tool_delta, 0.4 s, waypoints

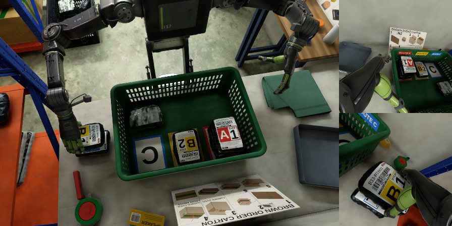R -397 932 301, -5 100 0, 24 2 -97, 96, tips 14 -11 122, 21 116 117, 4 115 120, -13 114 118, -28 110 98. L 386 760 503, -72 69 -10, -30 -17 94, 96, tips 15 33 110, 21 -126 111, 4 -126 112, -12 -127 108, -29 -120 89. Base. Camera 1087, -1 91 41, 100 1 0

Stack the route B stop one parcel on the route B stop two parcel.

R535526410492516477500t498529503i500490504m501489502r501492503l500500500 L500500500500500500500t500500500i500500500m500500500r500500500l499498497 B499500500
